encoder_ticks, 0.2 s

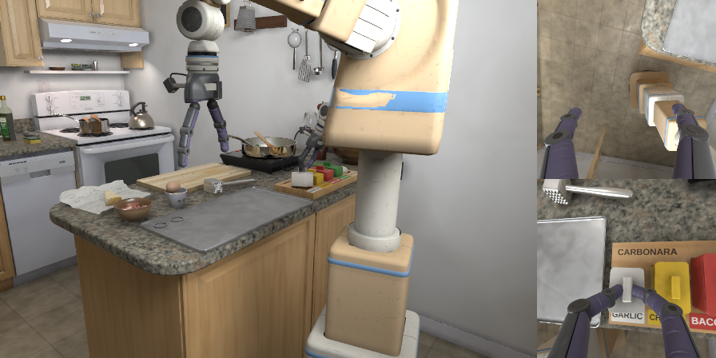R joints 28 -10 80 103 -48 -97 75, 348 -486 1013, 40 2 -91, -27 -95 -14, 7, tips 0 -11 145, 0 13 146. L joints 114 48 -101 133 -84 16 -95, 294 285 1221, 0 0 -100, 0 -100 0, 126, tips 0 75 146, 0 -74 147. Torso joints 741. Base. Camera -115 926 1376, 38 -89 -27, -92 -40 1
2365,1934,2963,3216,1500,943,2902,7,0,-11,145,0,13,146,3347,2591,894,3564,1096,2232,966,126,0,75,146,0,-74,147,741,0,0,2048

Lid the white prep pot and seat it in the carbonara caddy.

2324,1935,2918,3220,1502,991,2937,0,0,12,132,0,-23,124,3347,2591,893,3563,1096,2232,965,126,0,75,146,0,-74,147,741,0,0,2048
